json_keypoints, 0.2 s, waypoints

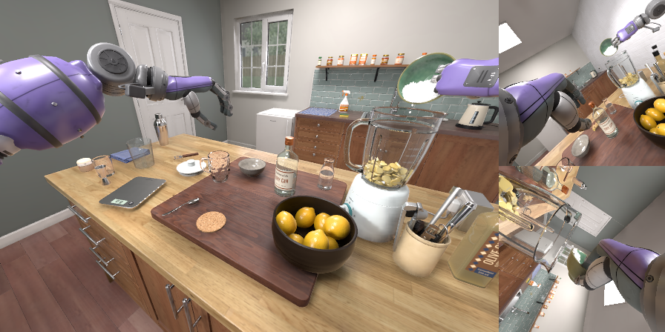R 653 -442 448, 85 -53 -8, 53 85 6, 0, tips 17 39 124, 20 54 126, 4 52 125, -12 56 122. L 635 92 377, 33 -46 -83, -48 67 -56, 34, tips 15 -22 124, 21 -71 125, 4 -71 125, -12 -72 122. Head 2 26. Camera 160 3 478, 90 3 -44, 4 -100 0
{"right": {"points": [551.7, -378.5, 458.4, 647.9, -450.1, 447.8, 658.6, -433.2, 449.0], "thumb": [16.8, 39.4, 124.3], "index": [19.8, 54.0, 125.7], "middle": [4.5, 51.8, 125.2], "ring": [-12.1, 55.7, 121.7]}, "left": {"points": [595.7, 147.4, 475.8, 621.9, 110.3, 361.6, 647.5, 74.0, 391.8], "thumb": [14.8, -22.5, 124.2], "index": [21.1, -71.3, 125.3], "middle": [4.2, -71.1, 125.2], "ring": [-12.2, -71.7, 121.8]}, "head": [0.035, 0.455]}

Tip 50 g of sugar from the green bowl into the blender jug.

{"right": {"points": [549.5, -376.2, 453.9, 645.9, -448.2, 450.1, 656.5, -431.3, 450.7], "thumb": [20.0, 74.4, 105.9], "index": [19.0, 32.6, 115.4], "middle": [4.6, 42.8, 120.2], "ring": [-11.6, 51.9, 119.8]}, "left": {"points": [594.9, 147.6, 475.5, 621.1, 110.5, 361.2, 646.8, 74.2, 391.6], "thumb": [15.0, -22.6, 124.2], "index": [21.0, -71.0, 125.2], "middle": [4.2, -71.2, 125.2], "ring": [-12.1, -70.5, 121.8]}, "head": [0.033, 0.455]}
